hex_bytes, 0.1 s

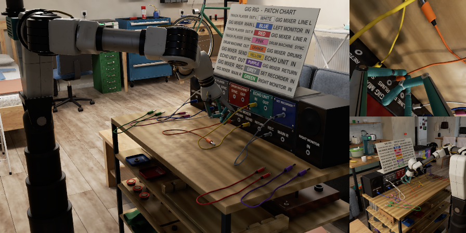R 185 550 1531, 33 93 18, -73 13 67, 28, tips 0 -10 176, -38 -22 122, -6 5 173. Base. Camera 569, -1 31 95, 100 2 0

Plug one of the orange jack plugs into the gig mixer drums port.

7F77F880780B7FD7FDECF800800800800800800800800800800800800
